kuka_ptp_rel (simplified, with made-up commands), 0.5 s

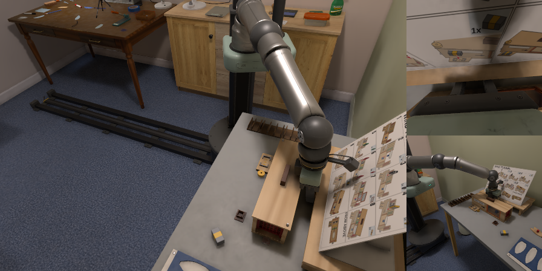R joints 1 80 28 33 -21 65 -54, 779 118 19, 7 16 -99, 91 -41 0, 37. Torso joints 459. Base. Camera 1229 -146 671, -73 -6 -68, -2 100 -6

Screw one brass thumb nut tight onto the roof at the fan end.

PTP_REL {A1 -0.16, A2 0.41, A3 -0.03, A4 -0.45, A5 -0.01, A6 -0.02, A7 -0.07}
GRIP(19.0)
